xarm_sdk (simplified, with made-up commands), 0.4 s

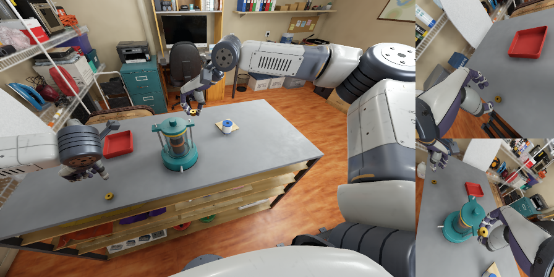R 561 -82 274, 0 0 -100, 60 80 0, 17, tips 14 31 124, 24 62 125, 6 64 126, -10 43 56, -22 42 51. L 461 275 148, 0 0 -100, -51 -86 0, 40, tips 15 -19 124, 23 -74 125, 6 -75 125, -10 -40 66, -21 -39 60. Base. Camera 128 -20 568, 68 -18 -71, -26 -97 0
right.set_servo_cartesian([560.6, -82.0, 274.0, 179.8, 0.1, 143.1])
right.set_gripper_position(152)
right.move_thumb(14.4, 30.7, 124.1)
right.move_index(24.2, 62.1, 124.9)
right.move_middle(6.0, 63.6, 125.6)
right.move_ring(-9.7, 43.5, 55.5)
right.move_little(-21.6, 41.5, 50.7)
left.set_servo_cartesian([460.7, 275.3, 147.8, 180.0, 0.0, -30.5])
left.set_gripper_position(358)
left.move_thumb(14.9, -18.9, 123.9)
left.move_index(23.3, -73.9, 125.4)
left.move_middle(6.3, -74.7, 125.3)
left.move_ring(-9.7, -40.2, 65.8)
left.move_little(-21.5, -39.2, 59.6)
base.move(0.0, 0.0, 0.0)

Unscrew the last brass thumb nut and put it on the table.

right.set_servo_cartesian([514.5, -110.8, 197.0, 179.8, 0.0, 151.1])
right.set_gripper_position(17)
right.move_thumb(16.5, 50.0, 118.0)
right.move_index(22.4, 53.2, 122.0)
right.move_middle(5.4, 51.7, 120.8)
right.move_ring(-9.9, 43.7, 55.3)
right.move_little(-20.9, 40.7, 51.4)
left.set_servo_cartesian([474.6, 242.6, 177.6, 180.1, 0.1, -48.8])
left.set_gripper_position(361)
left.move_thumb(14.5, -18.2, 123.7)
left.move_index(23.1, -74.2, 124.8)
left.move_middle(6.3, -75.2, 125.0)
left.move_ring(-9.7, -40.3, 65.6)
left.move_little(-21.4, -39.4, 59.6)
